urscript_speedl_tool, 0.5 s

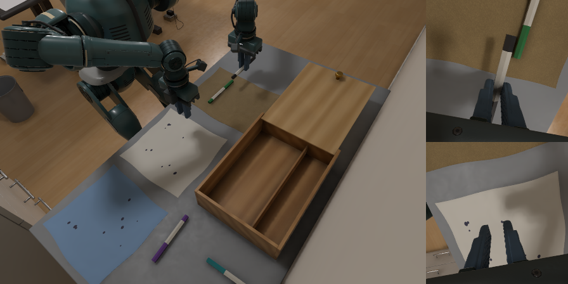R -129 640 591, 1 100 1, 78 0 -62, 19. L 72 671 835, 0 100 1, -78 -1 62, 12. Base. Camera 739, -5 80 59, 100 6 0

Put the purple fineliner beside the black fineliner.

speedl(in_tool([-0.199, 0.053, -0.022, 0.01, 0.00, -0.05]), a=5) # right
rq_move(210) # right
speedl(in_tool([0.153, 0.004, 0.026, 0.00, 0.01, 0.00]), a=5) # left
rq_move(235) # left
set_base([0.000, 0.000, 0.000])
